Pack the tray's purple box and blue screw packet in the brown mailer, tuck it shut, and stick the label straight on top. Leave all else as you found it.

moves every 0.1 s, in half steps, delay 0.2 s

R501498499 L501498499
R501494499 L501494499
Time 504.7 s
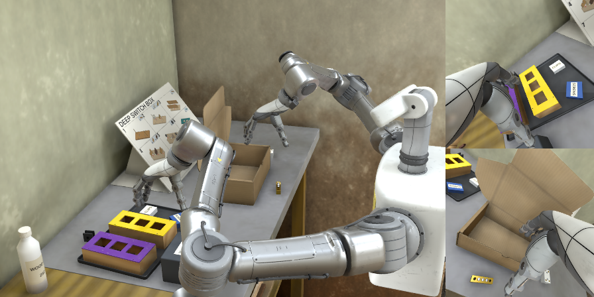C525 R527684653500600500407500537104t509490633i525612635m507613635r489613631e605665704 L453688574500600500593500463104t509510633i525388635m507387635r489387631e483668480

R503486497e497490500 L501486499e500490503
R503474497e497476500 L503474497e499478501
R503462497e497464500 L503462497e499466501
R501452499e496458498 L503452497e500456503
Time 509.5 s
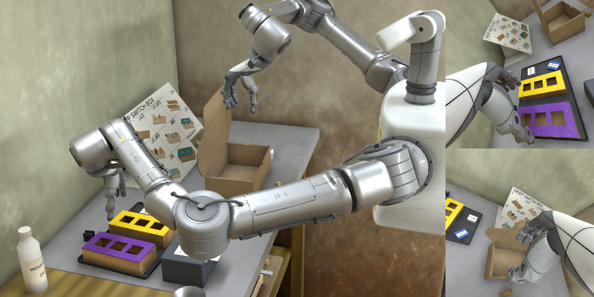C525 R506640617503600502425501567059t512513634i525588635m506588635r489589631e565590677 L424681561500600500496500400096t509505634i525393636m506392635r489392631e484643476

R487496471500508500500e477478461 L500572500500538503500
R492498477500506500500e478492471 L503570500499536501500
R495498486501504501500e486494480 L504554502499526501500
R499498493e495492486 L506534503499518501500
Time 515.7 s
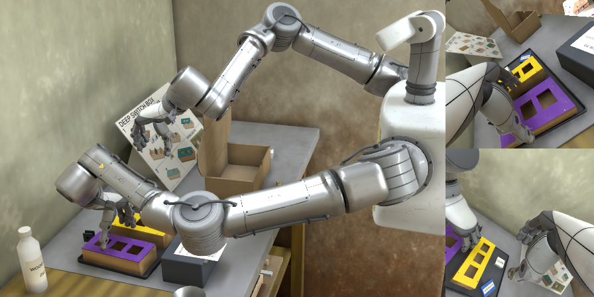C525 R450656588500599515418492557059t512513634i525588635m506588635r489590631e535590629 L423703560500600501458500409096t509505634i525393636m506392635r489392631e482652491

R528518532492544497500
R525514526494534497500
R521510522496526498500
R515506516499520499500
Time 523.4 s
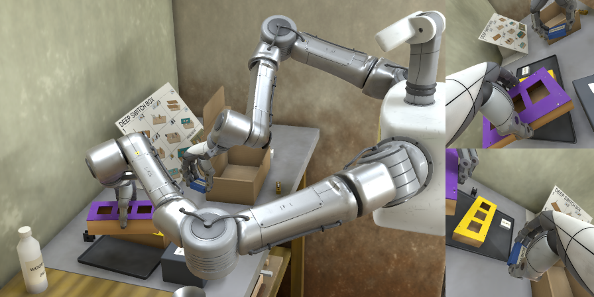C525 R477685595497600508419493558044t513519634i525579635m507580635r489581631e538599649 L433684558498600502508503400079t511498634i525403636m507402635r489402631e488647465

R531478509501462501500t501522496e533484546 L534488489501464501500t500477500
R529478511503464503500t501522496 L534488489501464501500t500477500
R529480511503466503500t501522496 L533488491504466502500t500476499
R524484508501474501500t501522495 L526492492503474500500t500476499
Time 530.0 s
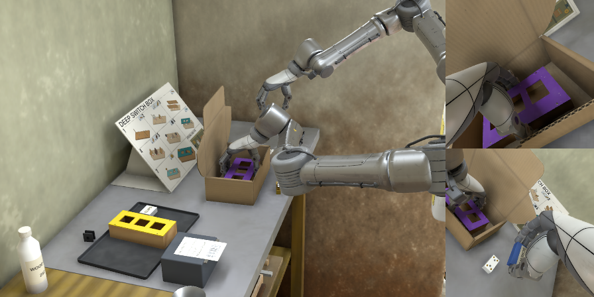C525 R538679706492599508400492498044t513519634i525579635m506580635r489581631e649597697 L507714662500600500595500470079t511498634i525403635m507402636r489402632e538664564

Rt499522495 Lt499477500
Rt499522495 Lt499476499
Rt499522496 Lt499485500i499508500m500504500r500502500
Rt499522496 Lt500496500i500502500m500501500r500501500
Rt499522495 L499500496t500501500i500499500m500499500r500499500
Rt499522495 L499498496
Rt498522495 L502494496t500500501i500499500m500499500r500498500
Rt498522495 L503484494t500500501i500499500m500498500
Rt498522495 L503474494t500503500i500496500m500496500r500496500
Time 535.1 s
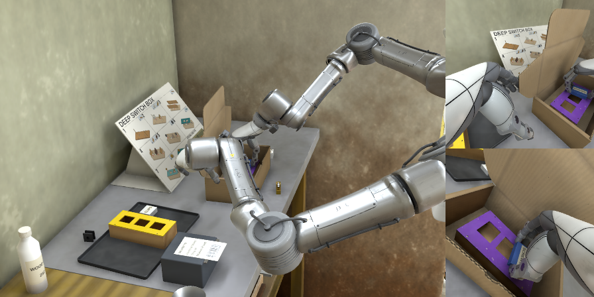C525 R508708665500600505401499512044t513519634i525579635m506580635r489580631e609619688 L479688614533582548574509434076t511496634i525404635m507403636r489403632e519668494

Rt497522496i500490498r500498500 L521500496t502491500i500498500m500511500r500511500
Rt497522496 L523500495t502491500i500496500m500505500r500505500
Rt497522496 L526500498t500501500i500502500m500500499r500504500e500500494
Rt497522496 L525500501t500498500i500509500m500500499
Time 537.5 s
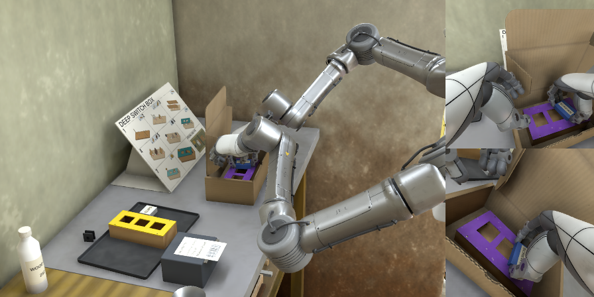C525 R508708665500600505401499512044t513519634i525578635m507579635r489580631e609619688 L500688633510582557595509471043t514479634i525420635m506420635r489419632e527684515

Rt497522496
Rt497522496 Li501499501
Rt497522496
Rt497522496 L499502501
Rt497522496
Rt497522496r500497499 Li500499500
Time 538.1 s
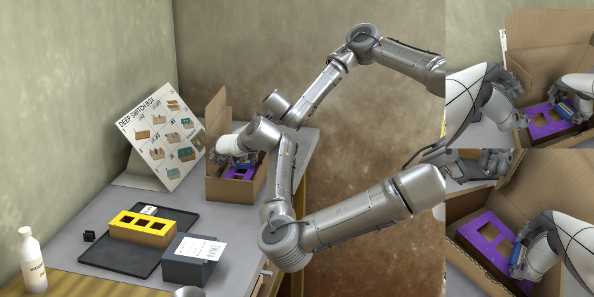C525 R508708665500600505401499512044t513519634i525578635m507579635r489580631e609619688 L500688633509582557595509471043t514479634i525419636m506420635r489419632e527684515

Rt497522496
Rt497522496
R504512499t498514498i499494499m500496499r500498500 L499498496t500498500i500503500m500502500r500503500
R504508499t499503500i500499500m500499500r500499500e493498496 L496490484t501495500i500506500m500505500r500506500e492490483
R504502499t500499500i500501500m500501500r500501500e492496494 L491482467
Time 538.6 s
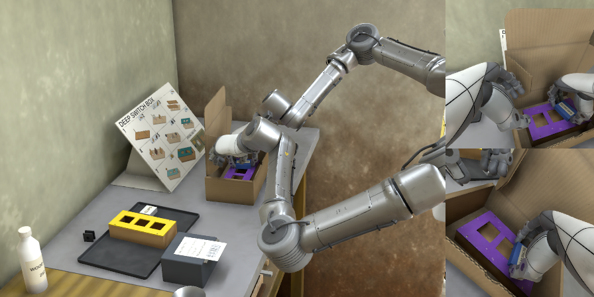C525 R508708665500600505401499512044t513519634i525578635m507579635r489580631e609619688 L499688634509582557595509471043t514479634i525420636m506420635r489419632e527684516

R504500499 L484470443t501496500i500504500m500505500r500505500
R506494500t500500499i500501500m500501500r500501500 L479456432497500500500t500501500i500501500m500499500
R506478500t500499500i500501500m500501500r500501500 L480434442491500503500t500494499i500504499m500501500
R507454502t500497500i500504500m500504500r500504500 L481416466484498507500t501486497i499508498m500504499
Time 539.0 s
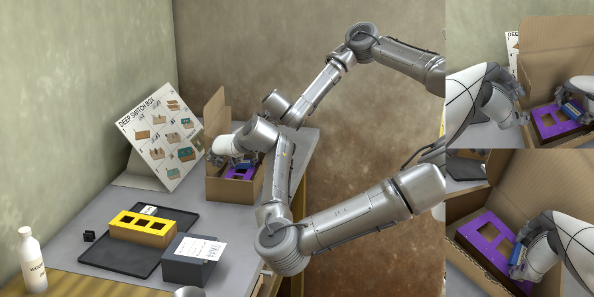C525 R508708665500600505401500512048t513516634i525580635m507581635r489582631e609618688 L496683623509582556595509471031t515474634i525426636m506426635r489427632e524680506

R510426507t499494500i500508500m500507500r500507500 L482402495474498508500t502479494i499512497m500507498
R516412520499500501500t499496500 L484392518469498511500t499503501i500497501m500501500e463380568
R522414546494496506500t500499500m500504500r500504500 L485388528467498512500m500498501e471372580
R531424570491492508500 L487390532467496512500e485376586
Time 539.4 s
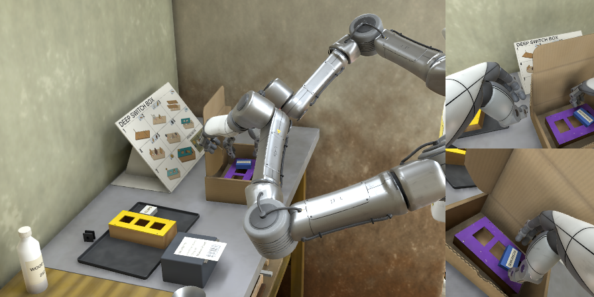C525 R509697666500600505401499512058t512512633i525586635m507586635r489587631e612612688 L492667620505589545595509471009t517458630i524436633m506430634r489427632e519668508

R535434586488490511500 L486394541467496512500e499378598
R535438591487488512500 L490408556469496511500
R536442596487490512500 L495438579473498506500
R532442594487490512500 L499470598479498504500
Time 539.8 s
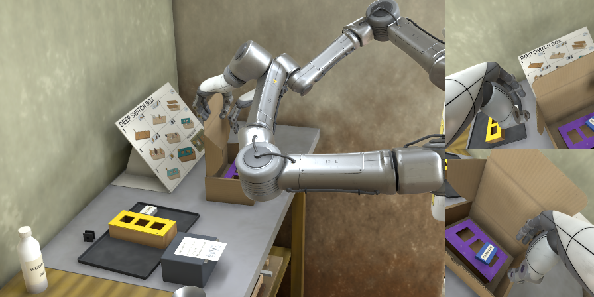C525 R515682681493600498400493506060t512512633i525588635m507589635r489589631e625602692 L488645627497597523595510471027t515471634i525428635m506427635r489427632e515642525

R520446594487488512500 L503494608484498504500
R501454591486484511500 L506506610489498503500
R466470580483482508500 L506512605491500503500
R438486565481480507500 L503512593493500501500
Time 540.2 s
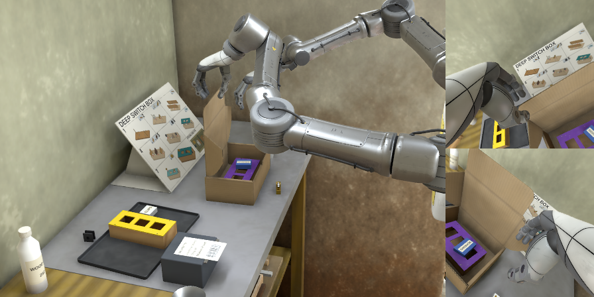C525 R520670701484598487401484499060t512512633i525588635m507589635r489589631e637601696 L488639647495600507596506471027t515471634i525427635m506427635r489427632e524626550

R431504544486484505500 L503510564494500503500
R441510531490488504500 L501506535
R460522516493490504500e388566446 L502502517500500503500
R483546494e441564473 L504498504
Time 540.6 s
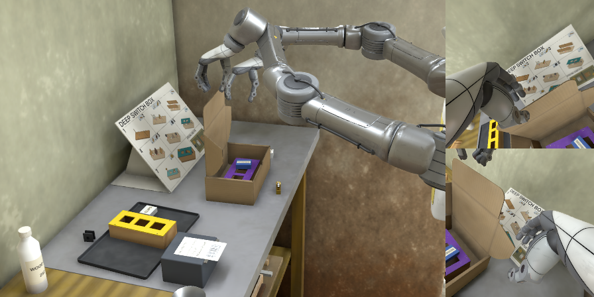C525 R508669714483595473403479489060t512512633i525588635m507589635r489589631e622619695 L488641664496600501596504471027t515471634i525427635m506427635r489427632e541619572

R502564482499500501500 L506498500
R506554480
R503536483
R502516487
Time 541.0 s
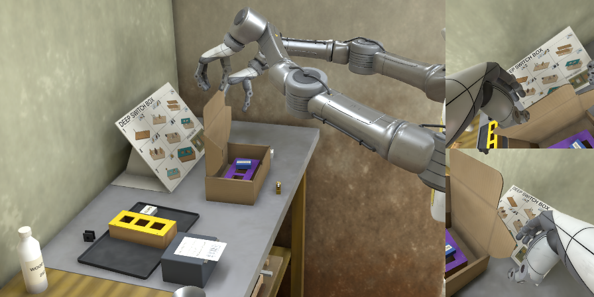C525 R504679714482594469404477486060t512512633i525588635m507589635r489589631e612630691 L488641667495600501596505471027t515471634i525427635m506427635r489427632e547617578

hold
R503496494
hold
hold
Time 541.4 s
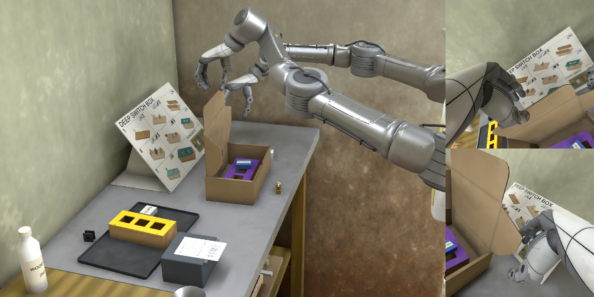C525 R503683712482594470404477486060t512512633i525588635m507589635r489589631e613633692 L488641667495600501596505471027t515471634i525427635m506427635r489427632e547617578

L504500493
R503496494
R504494493
hold
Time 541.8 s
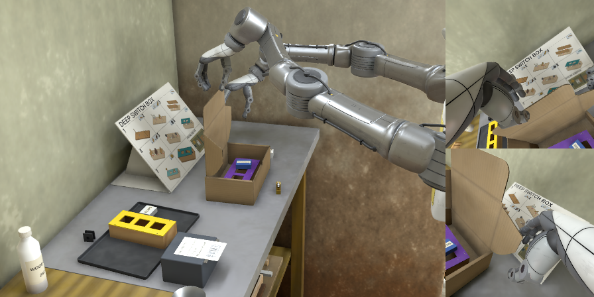C525 R504683712482594469404477486060t512512633i525588635m507589635r489589631e613633692 L488641667495600501596505471027t515471634i525427635m506427635r489427632e547618578

R504496496
hold
hold
R497496491501500499500t500502500i500499500m500499500r500499500 L502510490500500497500
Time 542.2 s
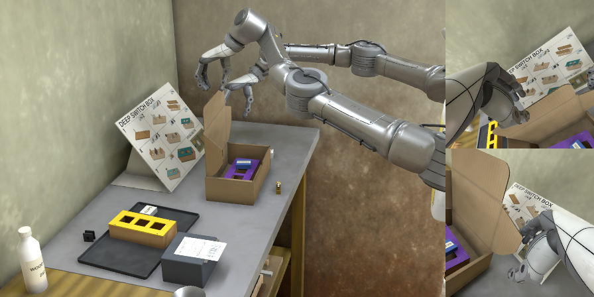C525 R504683712482594470404477486060t512512633i525588635m507589635r489589631e614633692 L488641667495600501596505471027t515471634i525427635m506427635r489427632e547618578

R495494489t501506500i500495500m500496500r500495500 L502522487499498493500
R496494490m500495500 L502544487
R499496493t501505500i500495500m500495500r499495500 L504558490502500496500e482534492
Rt501504500i500496500m500496500r499496500 L503554492
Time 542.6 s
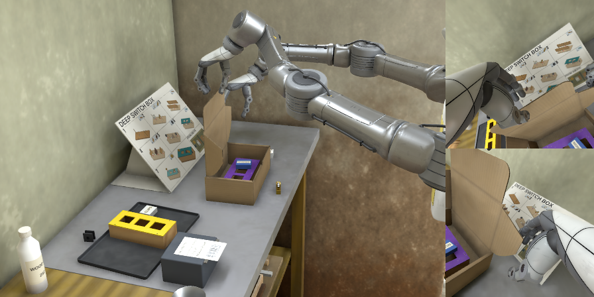C525 R503682711483594470403478486054t513516634i525585635m507586635r489586631e613632691 L488645666498600500596502472027t515471634i525427635m506427635r489427632e547619578

Rt500501500i500499500m500500501 L503536492
Rt500507500i499496500m500498500 L506516494500500500500
R504496496500500500500t500501500i500499500m500498500 L506504494
R504496496t500504500i500497500
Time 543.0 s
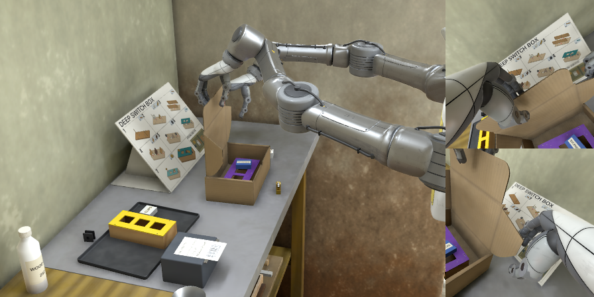C525 R502682711483594470403478486046t514520634i525582635m507583635r488582631e612632691 L488655666499600501596501471027t515471634i525427635m506427635r489427632e542625574

Rt500498500i500501500
hold
R503496494
hold
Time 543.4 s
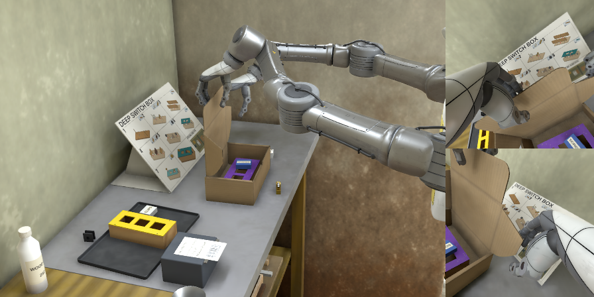C525 R503682712483594470403478486042t514522634i525580635m507581635r488582631e612632691 L488655666499600501596501471027t515471634i525427635m506427635r489427632e542626574

L504496490
L506496489
hold
hold
hold
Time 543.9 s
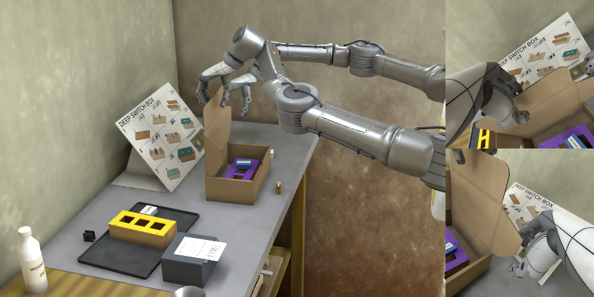C525 R503682712483594470403478486043t514521634i525580635m507581635r488582631e612632691 L489655665499600501596501472027t515471634i525427635m506427635r489427632e541626573

Lt500499500i500501500m500501500r500502500
L503500494t501495500i500505500m500504500r500505500
Lr500506500
Lt501496500i500505500m500505500r500506500
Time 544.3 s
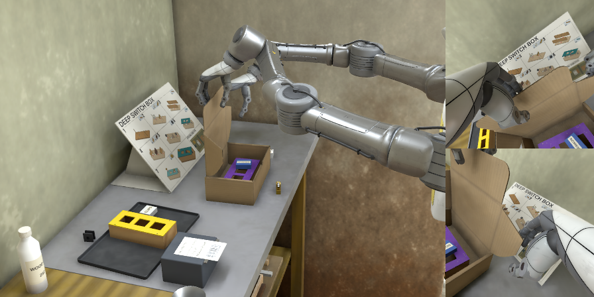C525 R503682712483594470403478486043t514521634i525580635m507581635r488582631e612632691 L489655665499600501596501471027t515471634i525428635m506427635r489428632e541626573

L503500494t501496500i500505500m500505500r500506500
R506496494 Li500505500m500505500r500506500
L502500496t501496500i500506500m500505500r500506500
R506498494 Lt501496500i500506500m500505500r500506499
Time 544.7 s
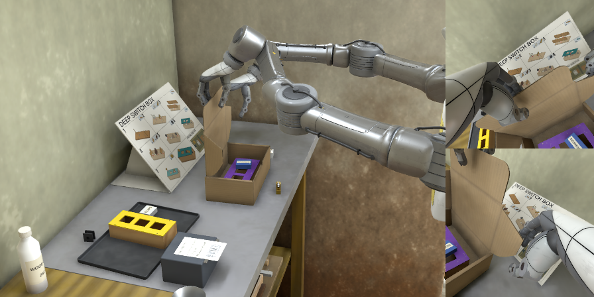C525 R503682711483594470403478486043t514521634i525580635m507581635r488582631e612632691 L489655665499600501596501472015t516465634i525434636m506433635r489435632e541626573

R507498493 Li500506500m500505500r500506499
R507496493 L502500493t501496500i500506499m500505500
R507496493 L500504494t501496500m500505500
R510496493 L500506494499500499500t500496499i499503499m500501500r500501500
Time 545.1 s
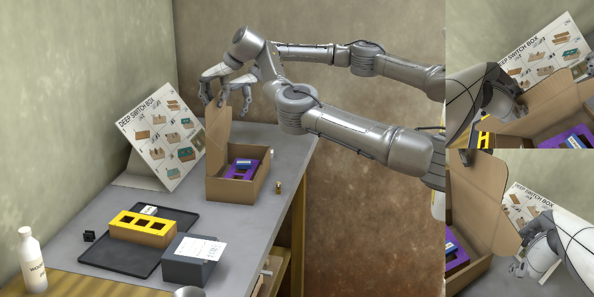C525 R504682711483594470403478486043t514521634i525580635m507581635r488582631e614632692 L488655665499600501596501471003t517461634i525442636m506440635r489443631e541626573

R517498492 L500508494t501484494i498509497m500502498r500502499
R523498492 L502510496500500497500t503474488i497514493m500505496r500503498
R526498489 Lt503472486i497516492m499507496r500504498
R527498488 Lt503471487i496517492
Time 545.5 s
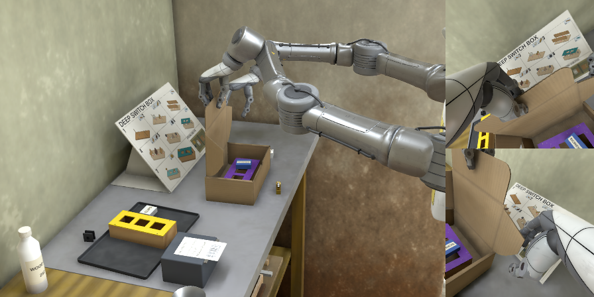C525 R506682710483594470403478486044t514521634i525581635m507581635r488582631e618632694 L488656665499600500596501471000t517458634i525444635m506443634r489444631e542626574

R529498484 Lt503472487i495516493r500503499
R529498481500502500500i500498500 Lt503471487m500505498
R528498474500508500500i501497500e538480514 Lt503470487
R528498468500516500500i501497500 Lt503470487
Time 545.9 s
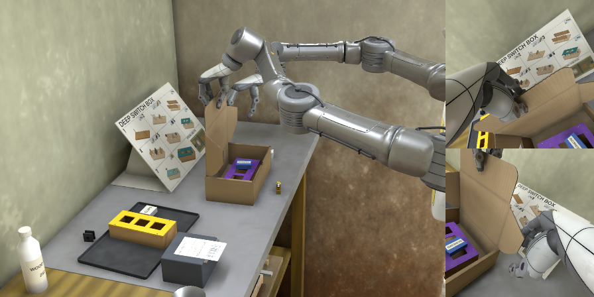C525 R511682708483594470403478487044t514521634i524582635m507581635r488582631e626630698 L488656665500600500596500472000t517459634i529447635m506445634r489445630e542626575

R525498462500522500500 Lt504470486
R522500457500522500500i500497500 Lt504470486
R517500454500522500500 Lt504470486
R512500455500522500500 Lt504470487i492515493
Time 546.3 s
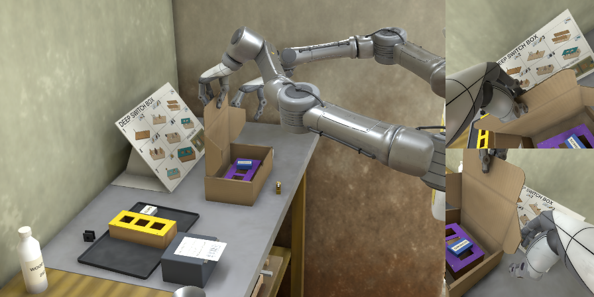C525 R516682703479594473403478499044t514521634i525581635m507581635r488582631e637621701 L488656665500600500596500472000t517459634i529447635m506445634r489444631e542626575

R507498458500520500500i501498500 Lt504470487
R502498462500518500500e493464490 Lt504470486
R501500458500516500500e504512504 Lt504470486i493516492
R498502455500516500500e510546513 Lt504470487
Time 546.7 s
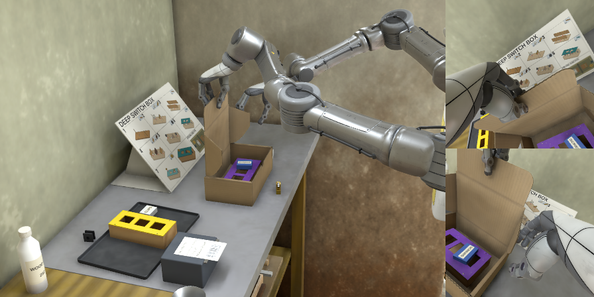C525 R518682695475594476404478514043t514521634i525580636m507581635r488582631e638609699 L488656665500600500596500472000t517459634i527447635m506445634r489444631e542626575

R494500459500516500500i500500499e503552511 Lt504470487
R488498464499512501500 Lt504470487r500504498
R487496471499508501500 Lt504470487m500505498
R486496477 Lt504470486
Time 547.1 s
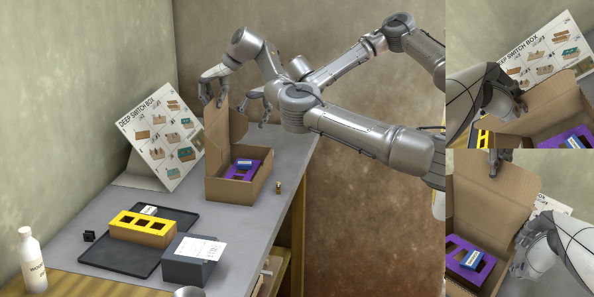C525 R518682688473594480406478526043t514521634i525579635m507581635r488582631e640617701 L488656665500600500596500471000t517459634i526446635m506444634r489444631e542626575

R491498481i501502500 Lt504470486
Ri501502501 Lt504470486
Ri501502501 Lt504470486i494517491
Lt504470486
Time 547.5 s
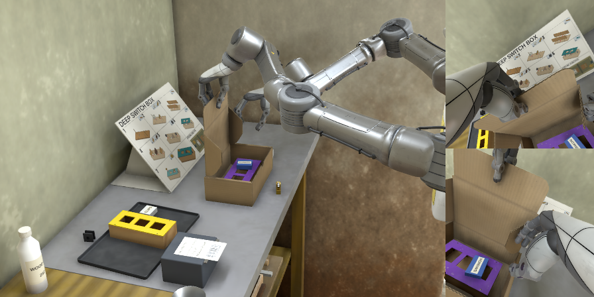C525 R515682685472594480407478528043t514521634i525579635m507581635r488582631e639619701 L488656665500600500596500471000t517459634i526446635m506444634r489444631e542626575

Lt504470486
R500498500 L503506494501500504500t504470486
R501496507499496501500i501501500 L504502493504500513500t504470486
R504496516494490503500 L507500493507500519500t504470486
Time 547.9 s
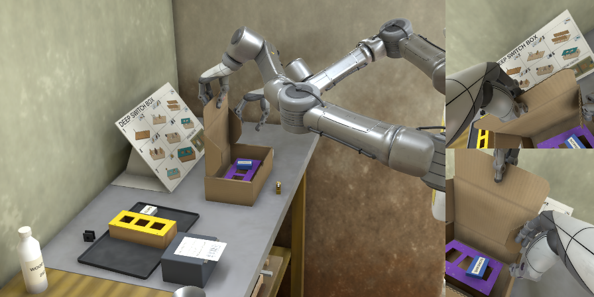C525 R515682684472594480407478528043t514521634i525580635m507581635r488582631e639619701 L488656665500600500596500471000t517458634i526446635m506444635r489444631e542626575

R508496523493488504500i500502500 L507500493507500519500t504471486i494518491
R508500517490486504500e481450485 L510500493505500520500t504471486
R507502516490484504500e453410465 L511500495505500520500t504471486
R498482535493490510500e443408458 L510500493507500519500t504471487
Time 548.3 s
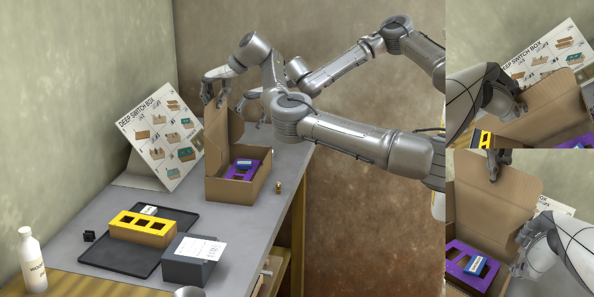C525 R516682688472592472405477521043t514521634i525580635m507581635r488582631e639613700 L488656665485599504595515472000t517458634i525445635m506444635r489443631e536631568

R493474542494492511500e460460475 L509502492505500517500t504472487
R502494528493486501500e470508492 L511502495505500517500t504472487
R507512519492482494500i500499500e466526496 L513502496507500519500t504472487
R502510526489482497500i500499500e455524490 L513504496507500521500t504472487
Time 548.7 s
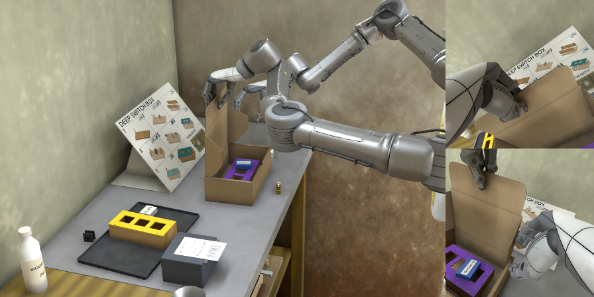C525 R515679695468588466405472516044t514521634i525581635m507581635r488582631e633602695 L490656664474596508592527472000t517458633i525445635m506444635r489443631e534634566

R494504534487478501500e439540489 L514506492508498528500t504472487
R489502535487476501500e437558489 L519508491511498534500t504472487
R492502527490480501500e448562492 L519510491512500536500t503472487r500506497e493524487
R497502514494488500500e465548495 L519514491510500537500t503472487e496524490
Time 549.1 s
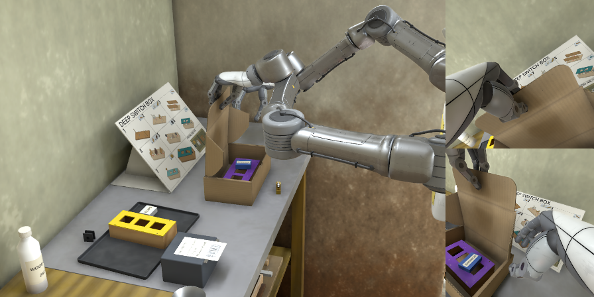C525 R515681701476586455403474503043t514521634i525581635m507581635r488582631e626607694 L492656664457589513586545475000t517457633i525445635m506443635r489442631e532637563

R501500504497494500500 L519516491510500537500t503472487e499528493
R501498499 L520520492510500537500t503473487e503530500
L517524492510498537500t503473487e507532504
L514528492510498537500t503473488i495520490m500507496e508530506
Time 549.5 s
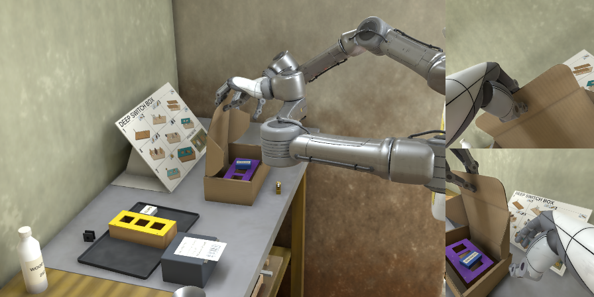C525 R515681704480584449403474496043t514521634i525581635m507581635r488582631e619615693 L496657663433572520569570479000t517457633i525444636m506443635r489442631e530643559

L511532495510500537500t503474488
L509536495510500537500t503474488
L507538496510500537500t503474488i496518492r500505498
L504538496512498536500t503474488r500504498
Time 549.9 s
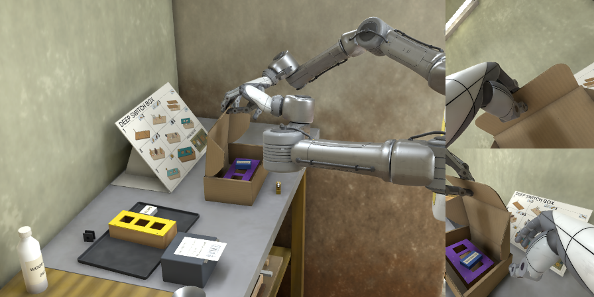C525 R514681704480584449403474496043t514521634i525581635m507581635r488582631e619615693 L498659662418552525550585485000t518456633i525443636m507442635r489441631e530647559

L503538497511498534500t503474488
L503532497509500530500t503474488i496519491m498509496
L501530499508500526500t503474488
L500524497507500521500t503474488r500503499e519520515
